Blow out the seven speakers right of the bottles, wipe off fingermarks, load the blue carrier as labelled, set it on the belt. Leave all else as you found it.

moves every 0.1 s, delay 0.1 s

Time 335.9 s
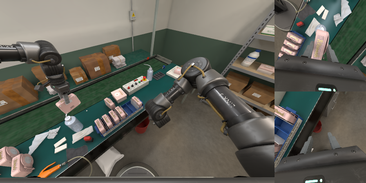C546 R535654337508584554599500485050e562554331 L389613338487597479416500554041e377521301 E500546

L532499509500520500500
L532499509500520499500
L532499509500520499500
L532499509500520500500
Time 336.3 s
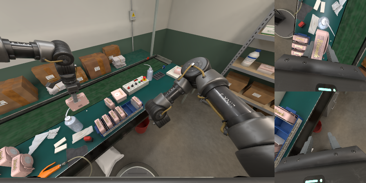C546 R535654337508584554599500485050e562554330 L402613342482597484435500576041e385519307 E500546

L532499509500520500500
L532499509500520500500
L533499509500520499500
L532500509501520500500
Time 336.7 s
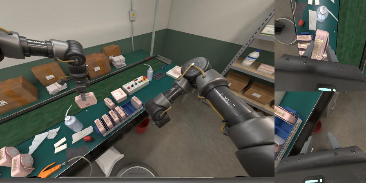C546 R535654337508584554599500485050e562554330 L415613346478597490459500591041e395517312 E500546

L532500509501519500500
L533499509500520500500
L533499509500520500500e528495508
L533499509500520500500e528495507
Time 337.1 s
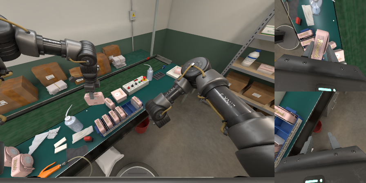C546 R535654337508584554599500485050e562554331 L428613350476597497486500599041e405516316 E500546

L532499509500520500500e527496506
L532499510500520499500
L532499510500520500500
L533499509500520500500
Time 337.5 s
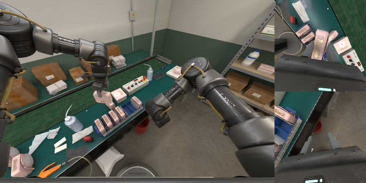C546 R535654337508584554599500485050e562555331 L441613354476597503514500599041e416515319 E500546

L534499509500520500500
L534499509500520500500
L534499509500520500500
L533500509501520499500
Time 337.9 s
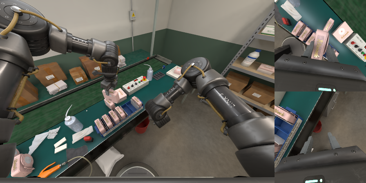C546 R535654337508584554599500485050e562554330 L454613358478597510541501591041e426514321 E500546

L532501508501520499500
L529503508500520500500
L526507507500519500500
L523515506500516500500
